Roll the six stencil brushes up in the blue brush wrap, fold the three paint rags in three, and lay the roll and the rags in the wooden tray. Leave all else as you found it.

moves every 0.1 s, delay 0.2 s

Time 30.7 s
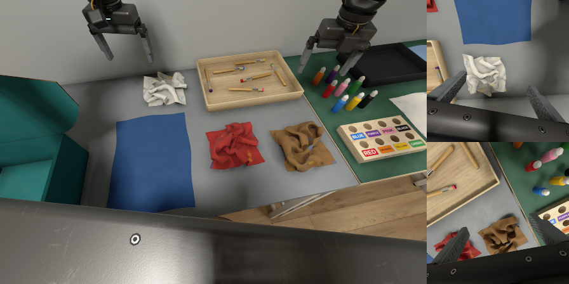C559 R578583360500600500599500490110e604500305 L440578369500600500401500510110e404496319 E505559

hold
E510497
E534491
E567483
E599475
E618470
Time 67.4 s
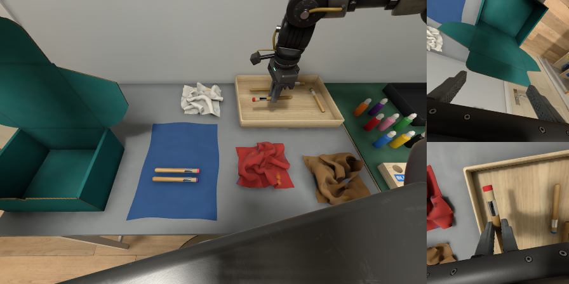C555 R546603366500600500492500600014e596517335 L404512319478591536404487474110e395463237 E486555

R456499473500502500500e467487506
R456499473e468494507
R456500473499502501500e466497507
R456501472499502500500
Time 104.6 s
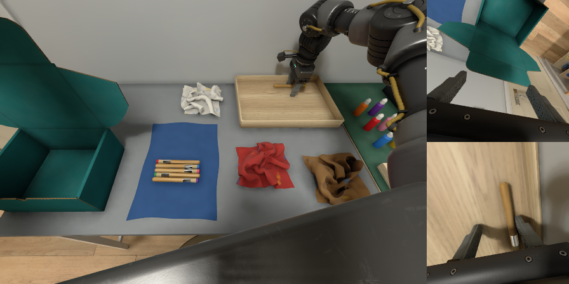C555 R583623406500600507501493600058e591538342 L404512319478591536404487474110e395463237 E486555

hold
R500499500500500500496
hold
R500500500500500500496
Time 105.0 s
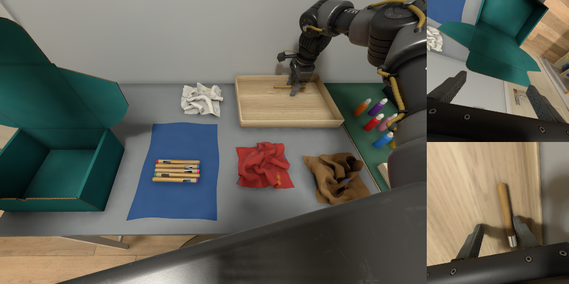C555 R583623406500600507501493600050e591538342 L404512319478591536404487474110e395463237 E486555

hold
R500500500500500500496
hold
R500500500500500500496
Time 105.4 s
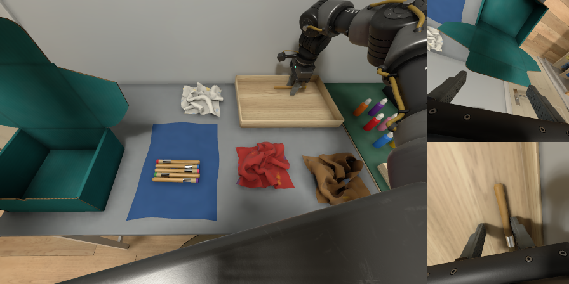C555 R583623406500600507501493600042e591538342 L404512319478591536404487474110e395463237 E486555

hold
R500500500500500500496
hold
R500500500500500500496
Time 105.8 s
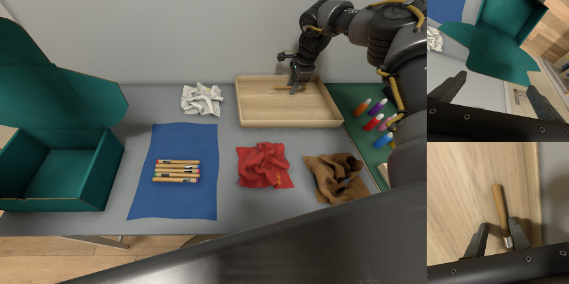C555 R583623406500600507501493600034e591538342 L404512319478591536404487474110e395463237 E486555

hold
R500499499500500500496
hold
R500499500500500500496
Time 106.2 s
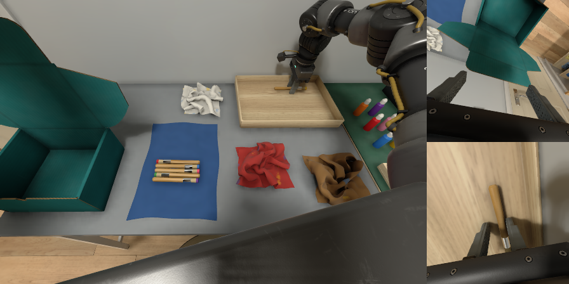C555 R583623406500600507501493600026e591538342 L404512319478591536404487474110e395463237 E486555

hold
R499500500500500500496
hold
R500500500500500500496
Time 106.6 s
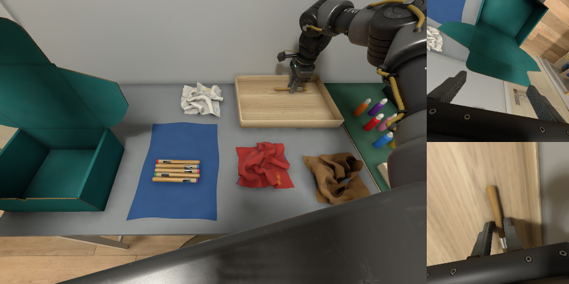C555 R583623406500600507501493600018e590538342 L404512319478591536404487474110e395463237 E486555

hold
R500500500500500500496
hold
hold
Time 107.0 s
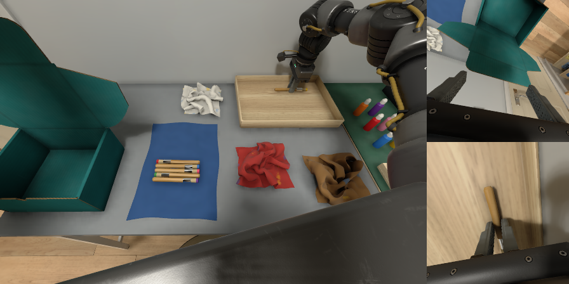C555 R583623406500600507501493600014e590538342 L404512319478591536404487474110e395463237 E486555

hold
hold
hold
R500501500
hold
hold
R500502500
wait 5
R500502500500500500509
hold
hold
R500502500500500500509
R500502500500500500509
R500501500500500500509
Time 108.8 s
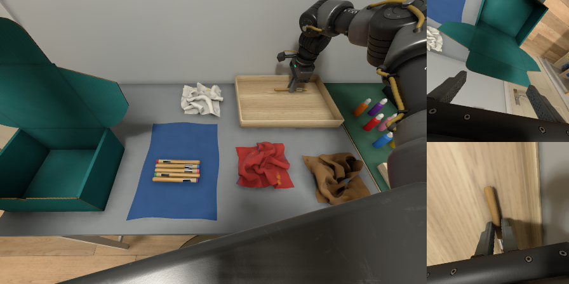C555 R583623407500600507501493600014e591538342 L404512319478591536404487474110e395463237 E486555

hold
hold
R500501500500500500510
R500501500500500500504
hold
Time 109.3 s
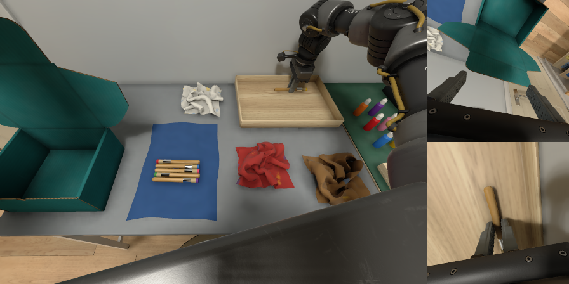C555 R583624406500600507501493600024e591538342 L404512319478591536404487474110e395463237 E486555

hold
hold
hold
hold
R500500499500500500496
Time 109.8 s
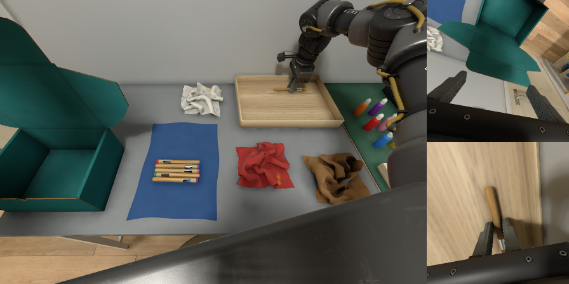C555 R583624406500600507501493600018e591538342 L404512319478591536404487474110e395463237 E486555

hold
R500500500500500500496
hold
R500500500
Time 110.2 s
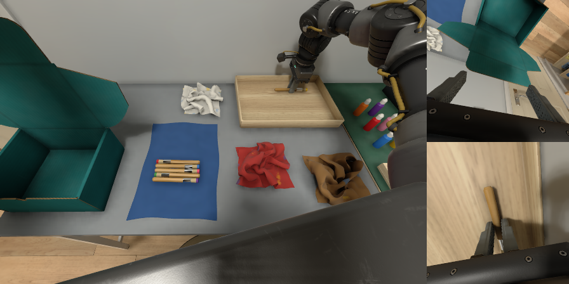C555 R583624406500600507501493600014e591538342 L404512319478591536404487474110e395463237 E486555

hold
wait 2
R500491499499500500500
R500482498498500500500
R499471497497500500500
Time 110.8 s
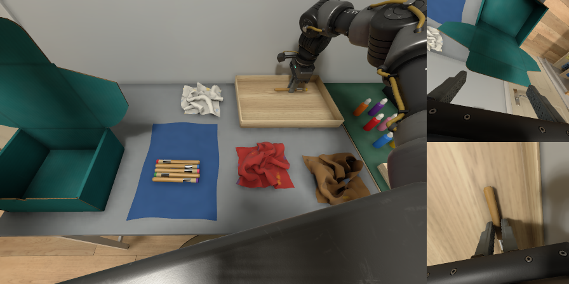C555 R583623406500600507501493600014e591538342 L404512319478591536404487474110e395463237 E486555

R499465495496500500500
R495460492496500500500
R488462487496500500500
R476475478e508474492
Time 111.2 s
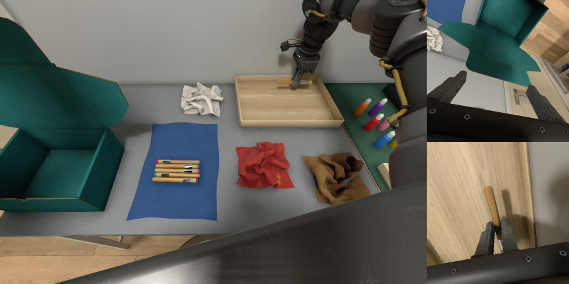C555 R583610405500600502501498600014e587530342 L404512319478591536404487474110e395463237 E486555

R466490471e517478489
R461498467e517481489
R460500467e511487492
R460501467e506491495
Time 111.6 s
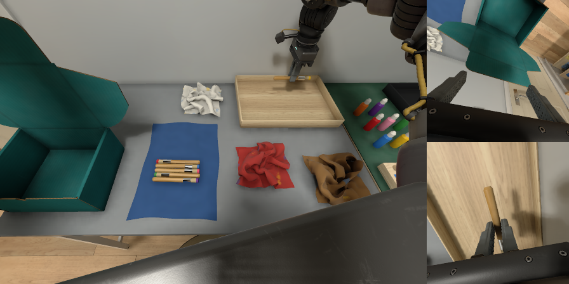C555 R571603395501600501501499600014e592521338 L404512319478591536404487474110e395463237 E486555

R460501467e502495498
R460499468e496490498
R460500467499501501500e492489499
R460500467
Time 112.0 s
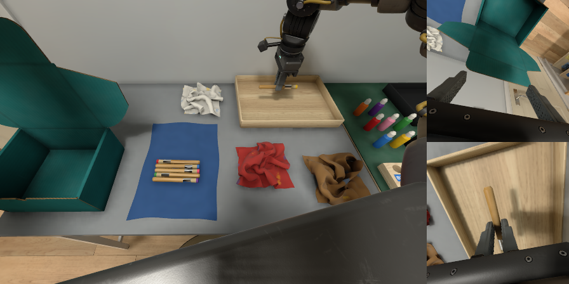C555 R555603381500600501501499600014e593518337 L404512319478591536404487474110e395463237 E486555

R459500467
R460500468500500500500
R460500468
R460500467
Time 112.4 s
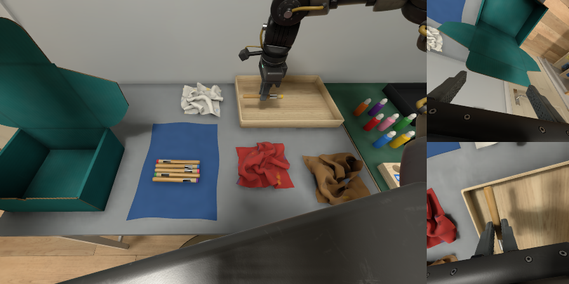C555 R538603369500600500502500600014e588515338 L404512319478591536404487474110e395463237 E486555

R459500467e474496505
R460500468e471495504
R460499468e469496504
R460500467e467498504
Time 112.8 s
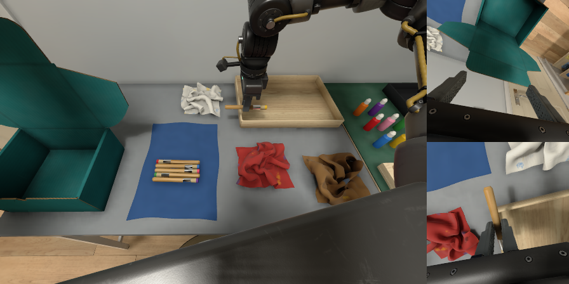C555 R522603356500600500502500600014e578514340 L404512319478591536404487474110e395463237 E486555

R460500467e464498503
R461500468499501500500e463498501
R460500468e461497499
R460500468e459499498
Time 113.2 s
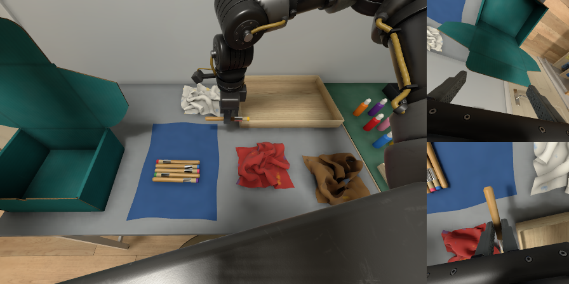C555 R506603343500600500502500600014e563513341 L404512319478591536404487474110e395463237 E486555

R460500467e457500496
R461500468
R462500469
R464500471
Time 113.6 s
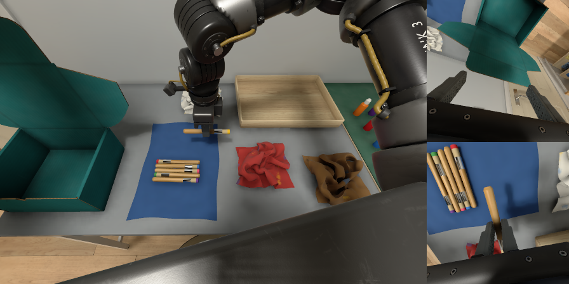C555 R490603330501600500502500600014e546513340 L404512319478591536404487474110e396463237 E486555

R468502473
R472508476
R477514479
R483520484
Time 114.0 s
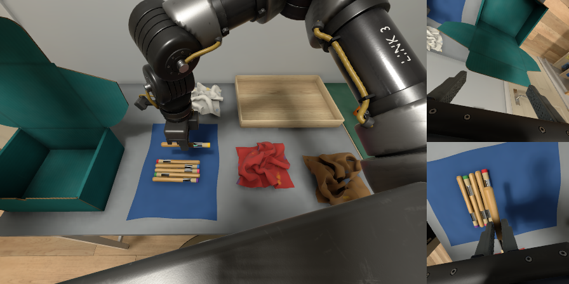C555 R477604319501600500502500600014e531514336 L404512319478591536404487474110e396463237 E486555

R489523488e482514498
R494524494
R498522498
R500519499
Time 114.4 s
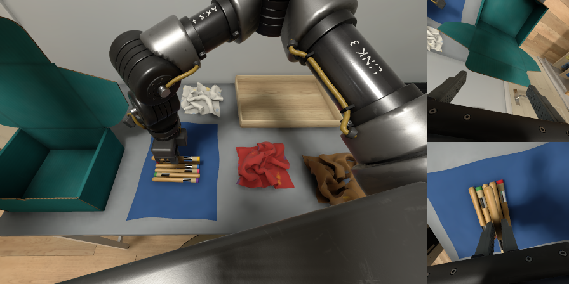C555 R472613314501600500502500600014e523520335 L404513319478591536404487474110e395463237 E486555

R500516500
R500512500
R500509500
R501505500
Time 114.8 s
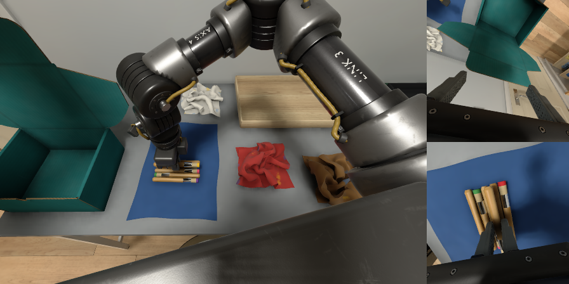C555 R471620314500600499502501600014e522526336 L404513319478591536404487474110e395463237 E486555

hold
hold
hold
R500500500501500500516
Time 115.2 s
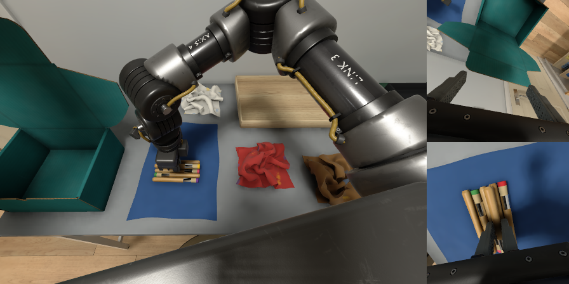C555 R471622314500600500502500600014e522527336 L404513319478591536404487474110e395463237 E486555

hold
hold
hold
hold
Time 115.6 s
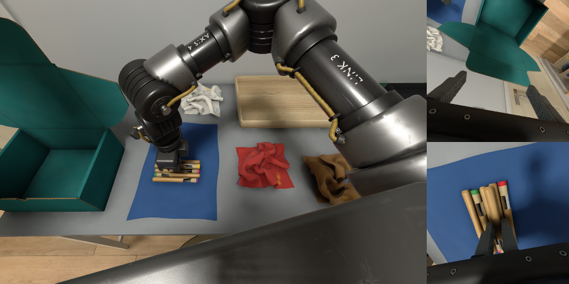C555 R471621314500600500502500600028e521526336 L404513319478591536404487474110e395463237 E486555

hold
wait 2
R500492500
R500484500
R502475499
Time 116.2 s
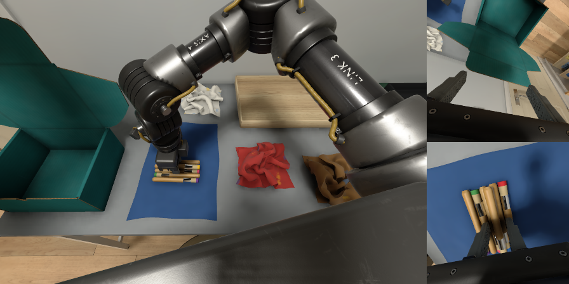C555 R471621314500600500502500600030e522526336 L404513319478591536404487474110e395463237 E486555

R506472499
R514472498
R522476497e523479502
R525481497e523482502
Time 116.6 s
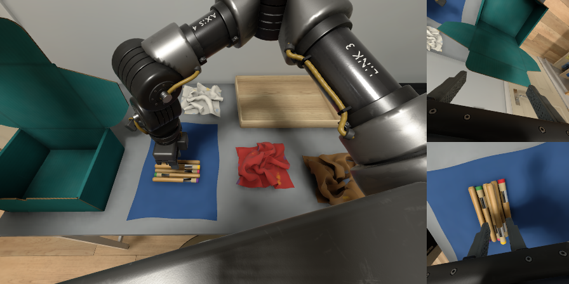C555 R474610313500600501502499600030e526518336 L404513319478591536404487474110e395463237 E486555

R524484497e523486503
R521487497e519489502
R517490497
R513492498
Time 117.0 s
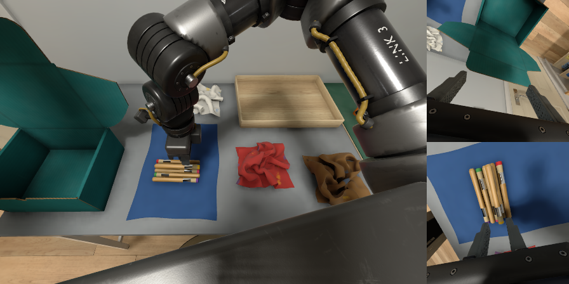C555 R483603312500600501502499600030e535512337 L404512319478591536404487474110e395463237 E486555

R510494499
R506496499
hold
hold
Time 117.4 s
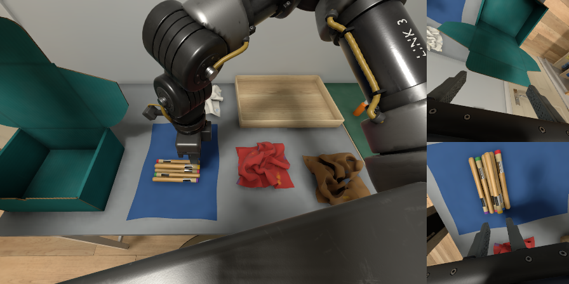C555 R487601311500600500502500600030e539510337 L404512319478591536404487474110e395463237 E486555

hold
B496500500
B484500500
B468500500
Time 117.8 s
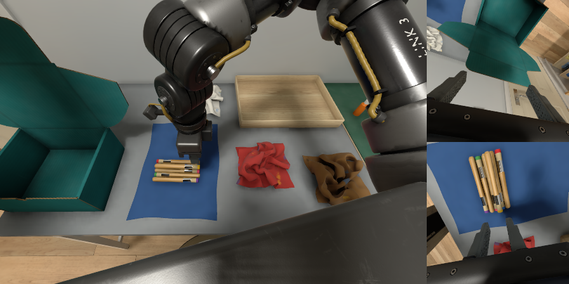C555 R488601311500600500502500600030e539510336 L404513319478591536404487474110e396463237 E486555

B455500500
B449500500
B450500500
B459500500
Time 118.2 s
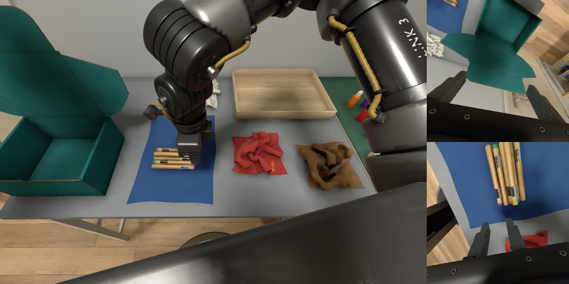C555 R487600312500600500502500600030e538510337 L404512319478591536404487474110e395463238 E486555

B474500500
hold
hold
hold
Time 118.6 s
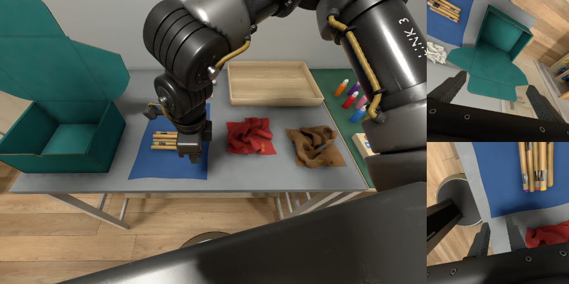C554 R487600312500600501502499600030e538510338 L404512319478590537404487474110e395463238 E486555

hold
hold
hold
hold
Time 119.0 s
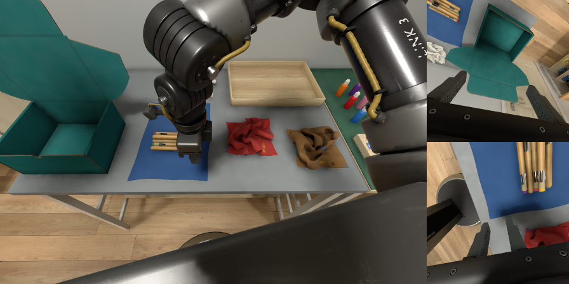C555 R487601311500600500502500600030e539510337 L404512319478591536404487474110e395463237 E486555

hold
R500500501500500500506 L503505501498503501460
R500500500 L507510499497506502460
L511516498496509502460
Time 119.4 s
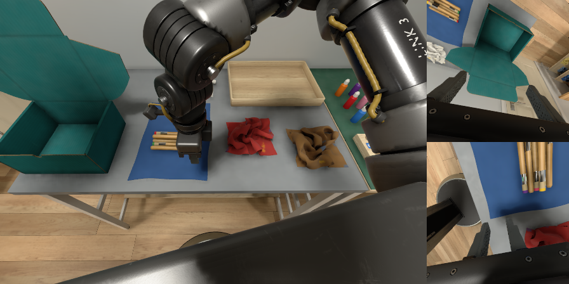C555 R487601311500600500502500600030e539510336 L404513319478591536404486476110e396463237 E486555

R500501500500500501500 L513521498494511503460
R499501500 L515526499493514503460
R499502500 L518528499492516504460
L519529499492516503500
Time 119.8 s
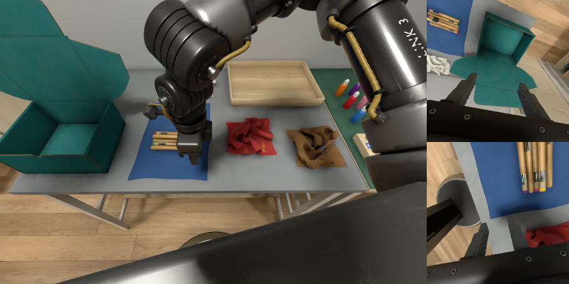C555 R487601312500600500502500600036e539510337 L409521319480593532402481492062e395464241 E486555

R499501500500500501500 L520530498492516503500e503503515
R499501501 L520530498492517503500e503503515
L519530498492517503500e503503517
R500501500500500501500 L519530499492517502500e502505519
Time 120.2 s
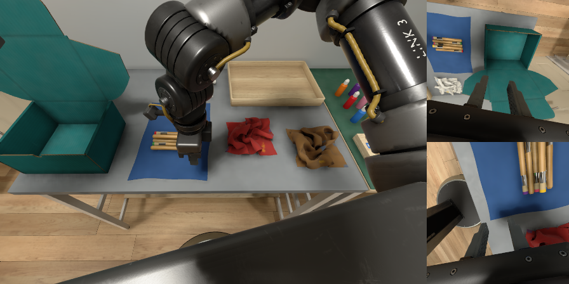C555 R487601312499600500502500600036e539511337 L417533318481595526404477516036e395465247 E486555

R499502500 L518531499492517502500e503506520
R499502500499500501500 L519531499492517501500e501509523
R499501501 L520530498492518501500e497513528
R499501501500500501500 L519530498492517501500e498514529
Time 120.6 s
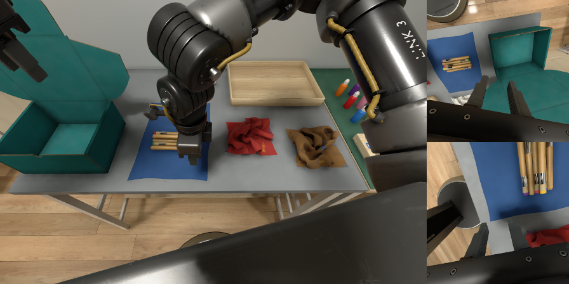C555 R486602312498600500502500600036e539511338 L424545317484597519412477541036e396467255 E486555

R499502501 L517530498493517501500
R499503500500499501500 L514528498494518501500
R499503499 L512527497494518501500
R499503499500500501500 L511526497494518501500
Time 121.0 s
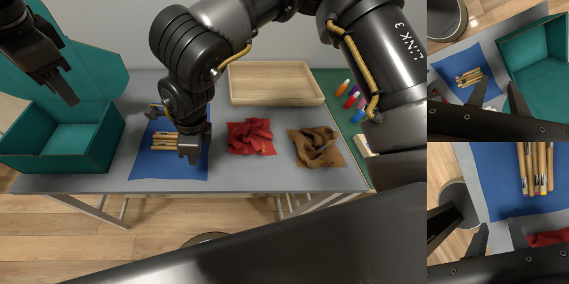C555 R486603312496600500502500600036e540512338 L431557316486598513425481563036e396472265 E486555

R499504499500500501500 L509526497495518501500
R499505500500500501500 L509526497495518500500
R499505500500500501500 L509526497495518500500e503510516
R498504499500500501500 L509526497495519500500e505510517
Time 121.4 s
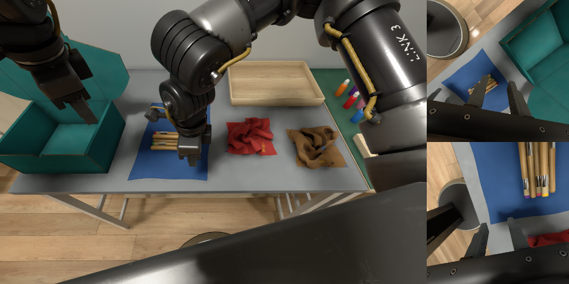C555 R486604312495600500502500600036e539514339 L435568315487599509443485581036e397477273 E486555

R499504499500500502500 L509526497495519500500e505510517
R499504499 L509526497495518500500
R499504500 L509527497495518500500
R498504500500500501500 L509526498496518499500
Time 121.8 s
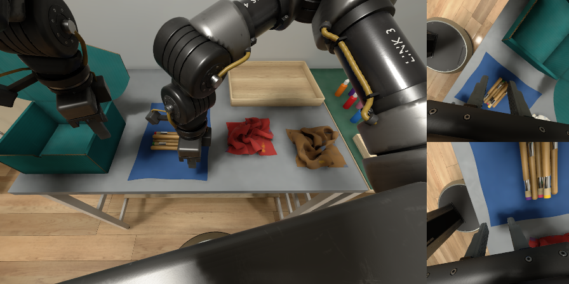C555 R485606312493600500502500600036e540516339 L439579314489599505466492594036e399481280 E486555

R498504499 L509526497496518499500
R499505499500500501500 L509529497496518499500
R499507499500500501500 L508532497496517499500
R499511500 L506537498497511499500e507522522
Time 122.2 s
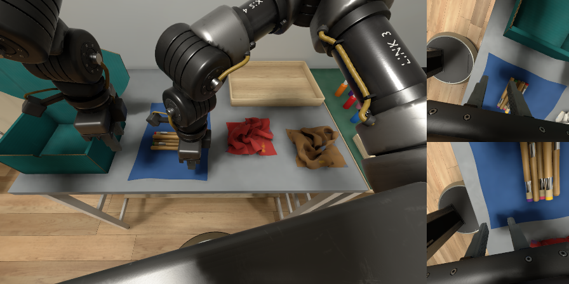C555 R484608311492600500502500600036e539517340 L442590313491600502491498600036e401488288 E486555

R499513500 L504540499499505500500
R499514500 L502539498
R499513499 L501535498500501500500
R499511499 L501529499
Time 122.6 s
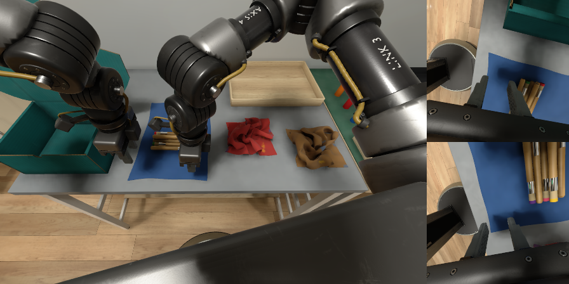C555 R484613311492600500502500600036e538522341 L444605312491600500502500600036e404498297 E486555

R500509499 L501524500
R500507500 L501519499
R500505500 L500514499
L500507500
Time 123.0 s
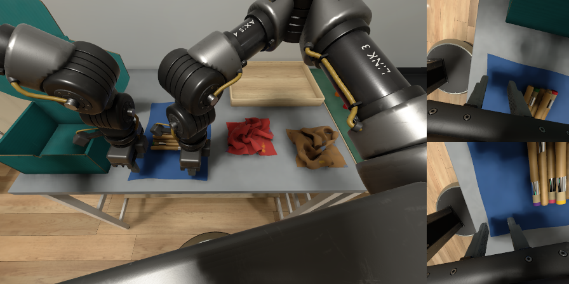C555 R484617311492600500502500600036e537525341 L445616312491600500502501600036e405506302 E486555

L500502500
hold
hold
hold
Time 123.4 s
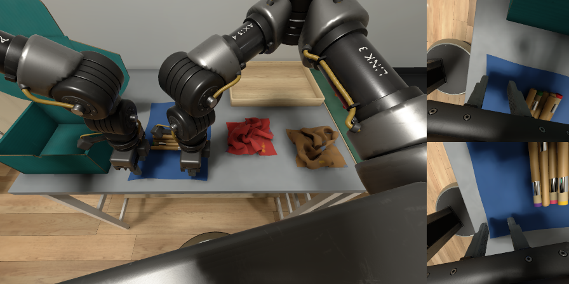C555 R484618311492600500502500600036e537525342 L445618312491600500502500600036e405508303 E486555

R500506500 L500506500
R500511500 L500512500e503507504
R500514500 L500515500
R500513500 L500513501
R500511500 L500510500
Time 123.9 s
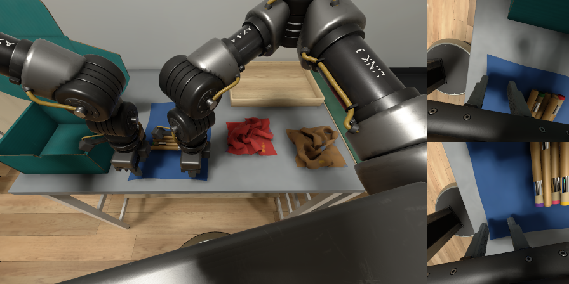C555 R484620311492600500502500600036e536528342 L445620312491600500502501600036e406510304 E486555

R500509499 L500509500
R500506500 L500507499
R500505500 L500505500
L500503500
